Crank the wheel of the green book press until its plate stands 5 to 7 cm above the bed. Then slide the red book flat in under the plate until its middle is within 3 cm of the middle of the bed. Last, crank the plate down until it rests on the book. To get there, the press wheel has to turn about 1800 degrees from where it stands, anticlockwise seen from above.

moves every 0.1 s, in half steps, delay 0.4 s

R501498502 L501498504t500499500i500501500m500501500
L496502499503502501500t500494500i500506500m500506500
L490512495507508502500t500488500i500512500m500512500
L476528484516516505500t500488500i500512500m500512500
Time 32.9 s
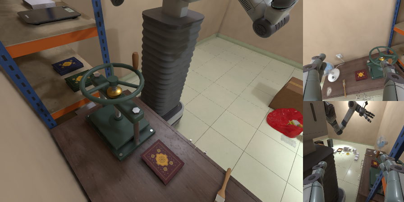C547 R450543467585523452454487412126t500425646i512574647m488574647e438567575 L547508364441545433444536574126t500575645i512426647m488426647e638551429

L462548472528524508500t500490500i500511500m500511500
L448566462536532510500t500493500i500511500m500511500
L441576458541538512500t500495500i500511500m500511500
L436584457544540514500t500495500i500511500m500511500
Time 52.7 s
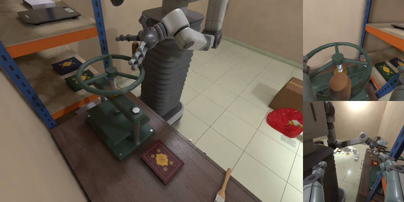C547 R449543467585523452454487412126t500425646i512574647m488574647e438567575 L477571376415536463460500592126t500602626i512398629m488398629e590585458

L540460527533504540500e508498552
L534474517540502548500m500499499e496500562
L539484503545498551500e485500565
L547486490547494550500e478498563
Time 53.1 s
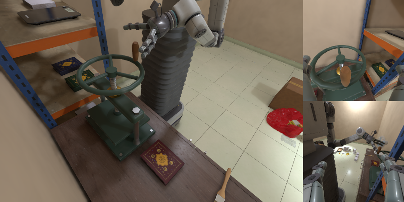C547 R450543467585523452454487412126t500425646i512574647m488574647e438567575 L487559381413534464460495592126t500600627i512401631m488401631e595585461

L560488477548490548500e474496558
L568490469548488546500e471496549
L579492457548486546500e469498537
L585492444548484546500e473498521
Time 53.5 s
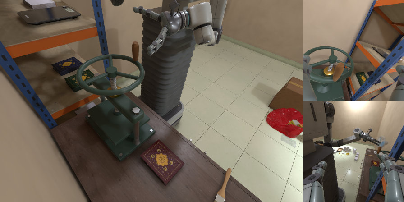C547 R449543467585523452454487412126t500425646i512574647m488574647e438567575 L495553384405514472469459586126t500600627i512401631m488401631e595584473

L587486435545484543500e480500504
L587480429541484538500e488502487
L586474425535484533500e493506471
L581468423530486530500e498508461
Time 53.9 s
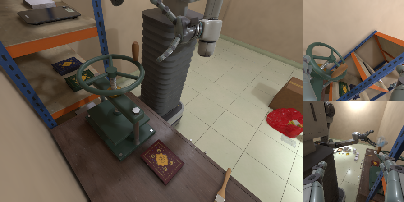C547 R449543467585523452454487412126t500425646i512574647m488574647e438567575 L508550378406493466482425563126t500600627i512401631m488401631e590584482

L567466425533488534500
L551464430539494538500
L527472446543500543500
L508480458546506547500
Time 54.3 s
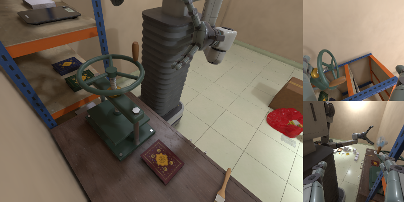C547 R449543467585523452454487412126t500425646i512574647m488574647e438567575 L526547363414481452500407537126t500600627i512401631m488401631e587584480

L492484467546510548500
L487486471546514548500
L487490471546514548500
L489494470546514547500
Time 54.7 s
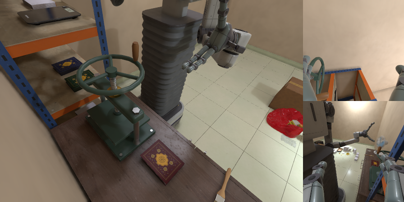C547 R450543467585523452454487412126t500425646i512574647m488574647e438567575 L537540348423474442525404511126t500600627i512401631m488401631e588585471

L489496470546514547500e483502480
L487500471548514546500
L487502471548514546500
L489506470548514546500
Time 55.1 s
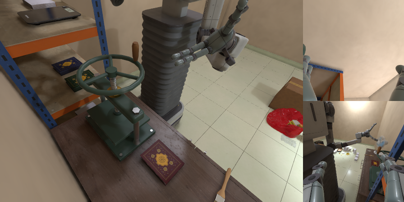C547 R449543467585523452454487412126t500425646i512574647m488574647e438567575 L534538341427468439555420477126t500600627i512401631m488401631e585586465

L489510470548514546500
L489514470548514546500
L489520470549512543500
L489526470549512543500
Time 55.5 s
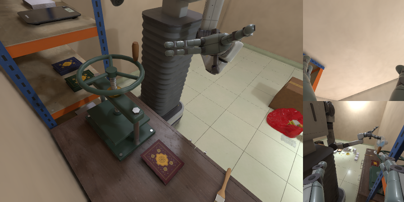C547 R450543467585523452454487412126t500425646i512574647m488574647e438567575 L531538334432465435572454448126t500600627i512401631m488401631e583586461

L491532471549510543500
L489538472553510544500
L492546473552508540500
L494556473554506540500
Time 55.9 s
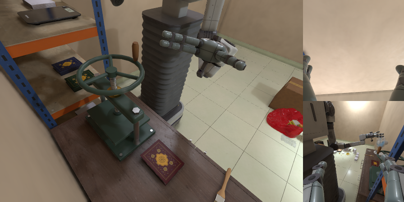C547 R450543467585523452454487412126t500425646i512574647m488574647e438567575 L529541328436467431575495434126t500600627i512401631m488401631e584586457

L497568478556502537500
L503580482557498535500
L510594491554494527500
L513604496555492521500
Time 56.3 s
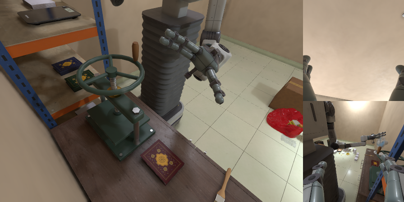C547 R450543467585523452454487412126t500425646i512574647m488574647e438567575 L526550321440475424562546437126t500600627i512401631m488401631e588585453

L517612501554490519500
L520608498551488518500e565470467
L532592482550480518500e552470457
L547570462545470517500e531474453
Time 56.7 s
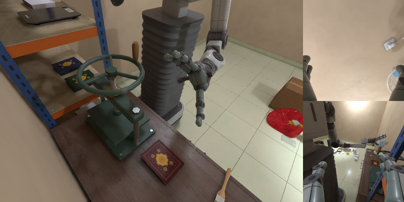C547 R450543467585523452454487412126t500425646i512574647m488574647e438567575 L526567317445493417546580462126t500600627i512401631m488401631e598583450

L560544444539460517500e506484452
L571522432534452517500e488488449
L573520438538448513500
L565530455543452512500
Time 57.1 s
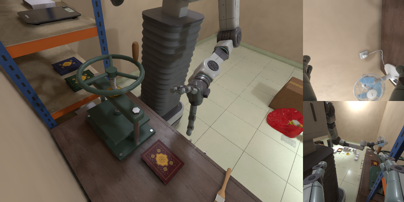C547 R450543467585523452454487412126t500425646i512574647m488574647e438567575 L531590315452518414536593499126t500600627i512401631m488401631e610578445

L545546478552458511500
L519556500557466514500
L485558519555470523500
L461554531549468531500
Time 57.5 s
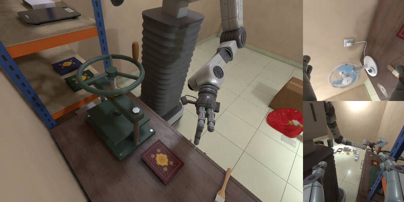C547 R450543467585523452454487412126t500425646i512574647m488574647e438567575 L543598304473534410521593529126t500600627i512401631m488401631e609575435

L447552537546464534500
L444550536545462536500
L446550536543462537500
L448552535543462537500
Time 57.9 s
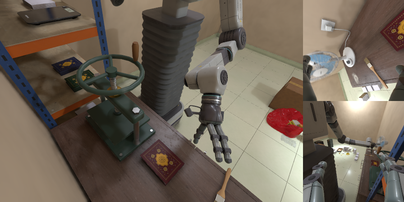C547 R450543467585523452454487412126t500425646i512574647m488574647e438567575 L551611301493567426496574567126t500600627i512401631m488401631e602573426

L446556536543462537500
L449558532540464536500
L459568529532470530500e457492488
L471574522524478522500
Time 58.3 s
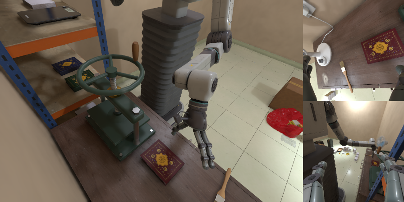C547 R449543467585523452454487412126t500425646i512574647m488574647e438567575 L539623308489585449461544581126t500600627i512401631m488401631e586576425

L487560512514488512500
L495538506
L501518504
L501504502
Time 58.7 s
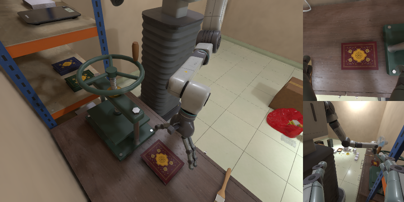C547 R450543467585523452454487412126t500425646i512574647m488574647e438567575 L528636315477593470434508575126t500600627i512401631m488402631e573575423

hold
hold
hold
hold
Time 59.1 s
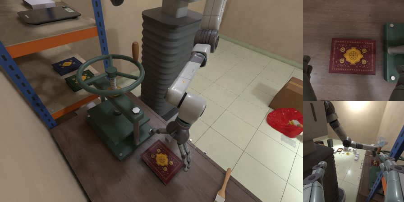C547 R450543467585523452454487412126t500425646i512574647m488574647e438567575 L527646317474593475430499571126t500600627i512401631m488401631e571574421

L503506501
L503518501
L501536502
L501546502497500499500
L501546504
L501540502
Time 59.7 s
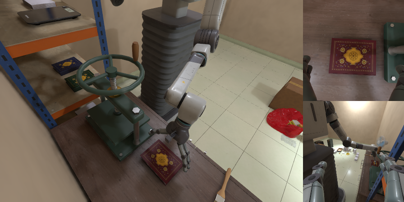C547 R450543467585523452454487412126t500425646i512574647m488574647e438567575 L526647317474593475430500571126t500600627i512401631m488401631e570574421

L501530502
L503522501
L503510501
hold
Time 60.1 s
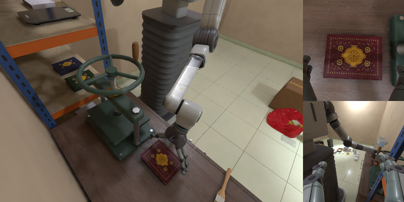C547 R450543467585523452454487412126t500425646i512574647m488574647e438567575 L527656317474593474430501571126t500600627i512401631m488402631e568572419

hold
Lt500498503i500503502m500503502
Lt500492507i500509506m500509506
Lt500488510i500513509m500513509
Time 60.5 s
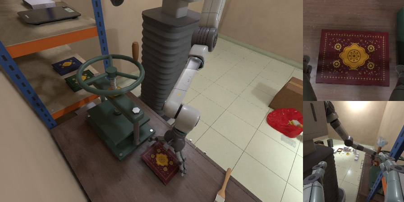C547 R450543467585523452454487412126t500425646i512574647m488574647e438567575 L527662317474593474430501571126t500600627i512401631m488401631e566571417

Lt500487510i500512508m500512508
Lt500490507i500509505m500509505
Li500506503m500503501
L501498502t500491504i500509504m500510505
Lt500480508i500516507m500519508
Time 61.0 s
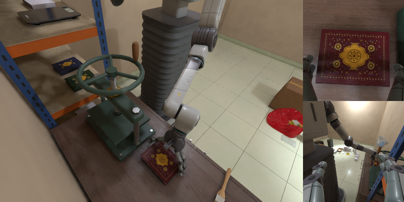C547 R450543467585523452454487412126t500425646i512574647m488574647e438567575 L527662317474593474430501571126t500593633i512408636m488409636e566571417

Lt500471510i500524509m500527510
Lt500470511i500525509m500527510
Lt500470511i500525509
Lt500470510
Li500524508
L501498502t500472510i500523508m500524509
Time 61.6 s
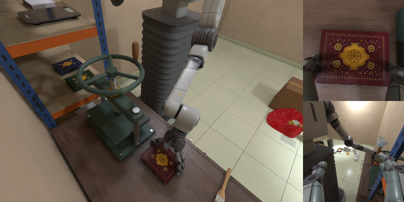C547 R450543467585523452454487412126t500425646i512574647m488574647e438567575 L527661317474593474430501571126t500586638i512417641m488415640e566570417

L501498504t500473510i500521508m500523509
L507500510t500475509i500520507m500522508
L517502520500498500500t500477509i500518507m500520508
L530502537500492500500t500479508i500517506m500518507
L536502549500484500500t500480508i500516506m500517507
L534502556500468500500t500481508
L523500556501454502500t500479508m500518507
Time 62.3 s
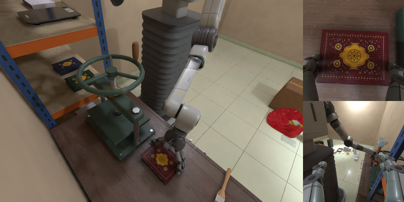C547 R449543467585523452454487412126t500425646i512574647m488574647e438567575 L527661317474593474430501571126t500586639i512417641m488416640e567571418

L513500548501448502500t500477509i500518507m500519508
L505500536500454500500t500474510i500521508m500522509
L501500525500464500500t500470510i500524508m500525509
L501502516500476500500m500526509
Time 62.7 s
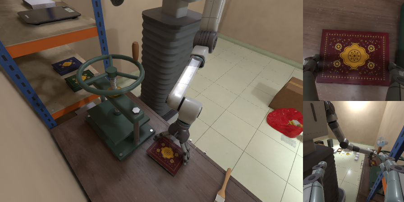C547 R450543467585523452454487412126t500425646i512574647m488574647e438567575 L534661327479593470419501559126t500586638i512417641m488416640e573578430

L502502508501488502500t500470511
hold
hold
Lt500473510i500520507m500522508
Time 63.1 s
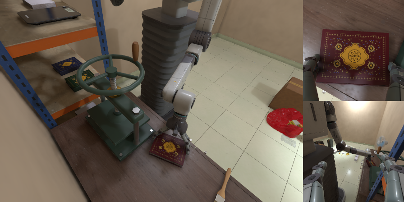C547 R449543467585523452454487412126t500425646i512574647m488574647e438567575 L535661333488593465406501534126t500586638i512417641m488416640e570582441

L500498500500500500500t500477509i500517506m500518507
hold
hold
hold
L501498502500500500500
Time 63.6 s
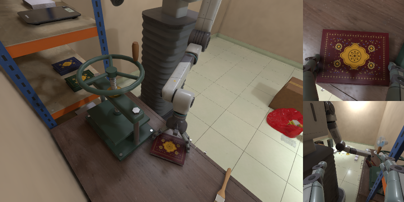C547 R450543467585523452454487412126t500425646i512574647m488574647e438567575 L535661333489593464405500532126t500586638i512418641m488416640e569582442

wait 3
Lt500479509i500517507
Lt500490505i500508504m500508504
L503500501501498502500t500500499i500499500m500499500
Lt500501499i500499499m500499499
L503500501500498500500t500501499i500499499m500499499
Lt500502499i500498498m500499499
Lt500503498i500497498m500497498
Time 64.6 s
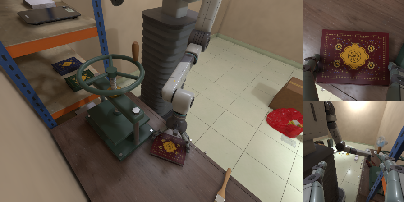C547 R450543467585523452454487412126t500425646i512574647m488574647e438567575 L535661333489593465405501532126t500587638i512417641m488416640e569582442

Lt500504497i500496497m500497497
Li500497498
Lt500501499i500496497m500498498
Lt500501500m500498499
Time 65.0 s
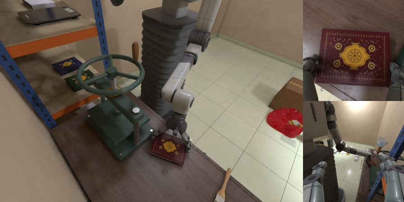C547 R449543467585523452454487412126t500425646i512574647m488574647e438567575 L535662333489593465405501531126t500589636i512415639m488413638e569582442

hold
L501496502i500498499
Lm500499500
hold
L503490501
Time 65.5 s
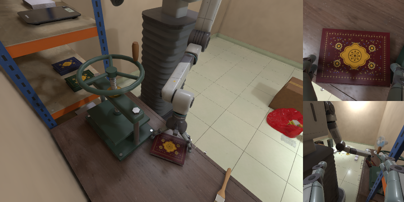C547 R450543467585523452454487412126t500425646i512574647m488574647e438567575 L535662333489593465405501531126t500593634i512409635m488409635e569582442

L503480501
L503460501
L501438502500504500500
L504436499500520500500
L507452496500542500500
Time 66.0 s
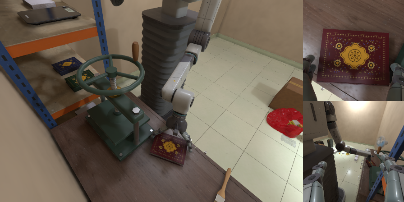C547 R450543467585523452454487412126t500425646i512574647m488574647e438567575 L535660333489593465405501531126t500593634i512408635m488408635e569582442

L510470493501556497500
L510484493501560497500
L512492492500562500500
L513496494500562500500
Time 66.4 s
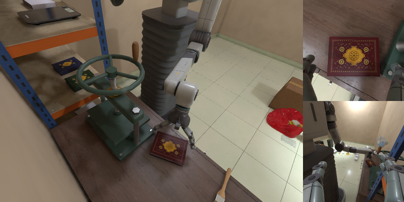C547 R449543467585523452454487412126t500425646i512574647m488574647e438567575 L535650333486593466408501539126t500593634i512408635m488408635e570583444

L510496493500562500500
L510494493499560498500
L510492493499562498500
L508494493502562499500
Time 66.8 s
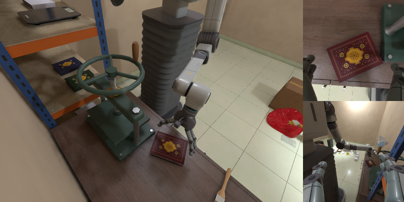C547 R450543467585523452454487412126t500425646i512574647m488574647e438567575 L537647332474593474433502575126t500593634i512408635m488408635e580582438

L508494491500562500500
L510494493499562498500
L509494495499558498500
L506492494500552500500
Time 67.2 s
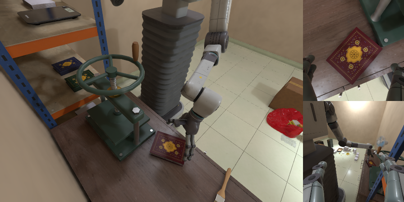C547 R450543467585523452454487412126t500425646i512574647m488574647e438567575 L538647331467594487471503596126t500593634i512408635m488408635e587578429

L505494496500540500500
L506494498499526498500
L503496501499516498500
L503496501500506500500
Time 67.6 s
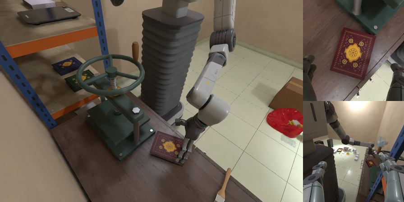C547 R450543467585523452454487412126t500425646i512574647m488574647e438567575 L540646329466594502514503599126t500593634i512408635m488408635e589572419

hold
hold
hold
hold
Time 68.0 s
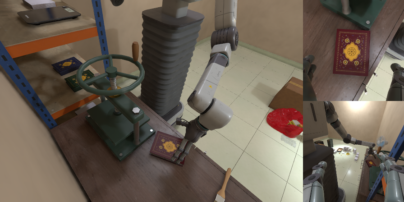C547 R450543467585523452454487412126t500425646i512574647m488574647e438567575 L541646329467594508531503595126t500593634i512408635m488408635e588568414

L499496503
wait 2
L501498502t500498502
L500506500500502500500t500493505i500504503m500504503
L500516500t500493505
L499532498500502500500t500492505i500505504m500505504
L499544498500502500500t500494504i500506504m500506504
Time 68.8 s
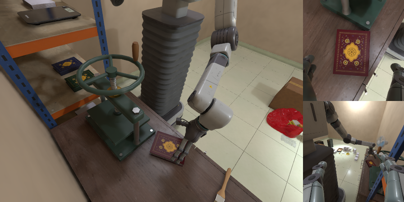C547 R450543467585523452454487412126t500425646i512574647m488574647e438567575 L540646329467594508531503595126t500593634i512408635m488408635e588568413

L499546498t500495503i500506504m500506504
L500540500t500495503i500506504m500506504
L501530502i500505503m500506503
L501522502t500497502i500505503m500505503
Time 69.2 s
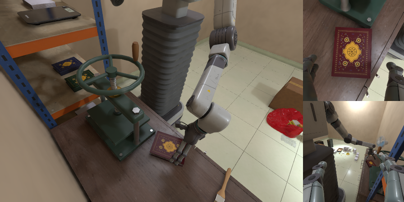C547 R450543467585523452454487412126t500425646i512574647m488574647e438567575 L540651328467594509532502595126t500585640i512412638m488412638e585567412

L501512502t500497502i500505503m500505503
Li500505503
Lt500497502i500505503m500504503
Lt500497501i500505502m500505502
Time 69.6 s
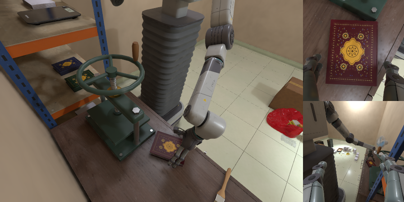C547 R450543467585523452454487412126t500425646i512574647m488574647e438567575 L540660328467594509532502595126t500580643i512419642m488419642e579565408

Lt500496501i500505501m500506501
Lt500496501i500505501m500506501
Lt500497500i500505500m500505500
Lt500498500i500505500m500505500
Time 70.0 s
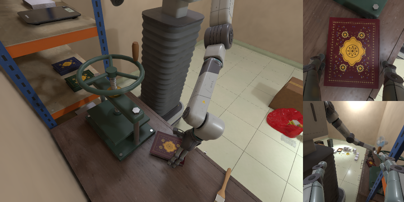C547 R450543467585523452454487412126t500425646i512574647m488574647e438567575 L540661328467594509532502595126t500577645i512424646m488423645e577564407

Lt500496500i500504500m500501500
Lt500496500i500499500m500499500
Lt500496500m500498500
Lt500497499i500498500
Lt500497500
Lt500497500
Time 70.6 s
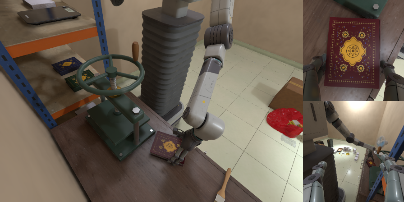C547 R450543467585523452454487412126t500425646i512574647m488574647e438567575 L540661327467594509532502595121t500570646i512432646m488432646e577564407

Lt500490503i500510503m500510503
Lt500476503i500521504m500521504
Lt500465502i500529504m500529504
Lt500465502m500526504
Lt500464501m500525503
L501496504m500524503
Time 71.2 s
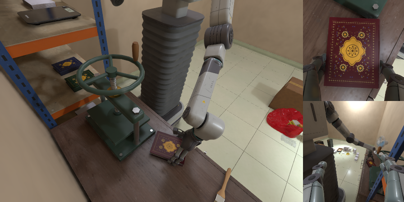C547 R450543467585523452454487412126t500425646i512574647m488574647e438567575 L540661328467594509532502595116t500565646i512432647m488432647e577564407

hold
hold
L501486502
L499470503498498501500
